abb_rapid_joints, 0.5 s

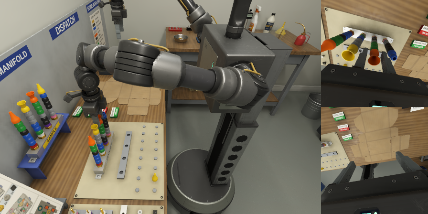R joints 141 20 -136 80 -78 50 136, 556 -288 395, 0 0 -100, 0 -100 0, 110. L joints 113 16 -121 79 -71 26 -31, 607 191 190, 0 0 -100, -5 -100 0, 36. Torso joints 755. Base. Camera 379 734 726, -4 -76 -65, -100 4 2
T_ROB_R: MoveAbsJ [141.3,20.0,-135.7,80.4,-77.9,50.1,135.9], vmax, fine, tool0;
T_ROB_R: g_MoveTo 110.0;
T_ROB_L: MoveAbsJ [113.1,15.8,-120.7,78.8,-70.6,26.5,-31.2], vmax, fine, tool0;
T_ROB_L: g_MoveTo 36.4;
Set_torso [754.5];
Set_base [0.0,0.0,0.0];

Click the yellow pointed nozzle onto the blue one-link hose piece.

T_ROB_R: MoveAbsJ [141.3,20.1,-135.6,80.6,-77.9,50.0,136.1], vmax, fine, tool0;
T_ROB_L: MoveAbsJ [119.1,16.0,-121.7,79.9,-72.3,31.5,-31.7], vmax, fine, tool0;
